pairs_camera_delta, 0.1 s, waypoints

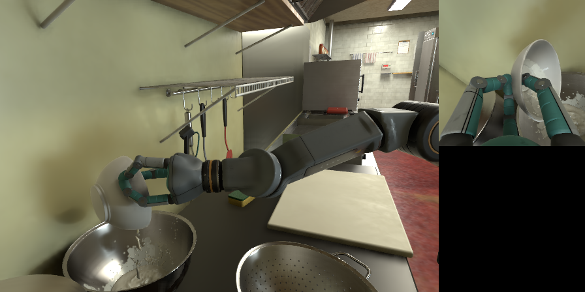R -175 65 491, -99 6 10, 11 75 65, 0, tips 0 -8 143, 5 6 144, -8 -3 141. Camera 485, -4 -96 -27

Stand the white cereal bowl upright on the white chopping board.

position x=+8 y=-14 z=+16 rotation rx=-16.8 ry=+6.7 rz=+6.8 grip=+31 thumb thumb_x=+0 thumb_y=+23 thumb_z=-17 index index_x=-23 index_y=-32 index_z=-32 middle middle_x=+30 middle_y=+4 middle_z=-17
